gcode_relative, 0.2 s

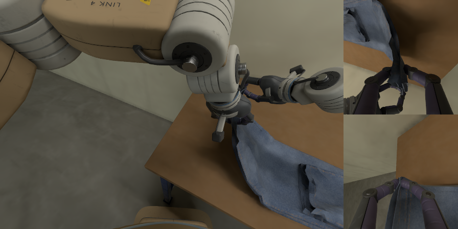R 506 -229 1006, 75 26 -61, -32 -67 -67, 0, tips 0 -10 145, 0 5 143. L 363 -159 1005, 28 -47 -84, 40 85 -34, 2, tips 0 10 143, 0 -8 143. Base. Head 3 49. Camera 105 4 1319, 66 4 -75, 6 -100 0

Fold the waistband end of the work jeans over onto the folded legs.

T2 G91 G1 X0.0 Y0.0 Z0.0 A0.0 B0.0 C0.0 S0.0
M100 (base) -7.2 -14.2 0.0
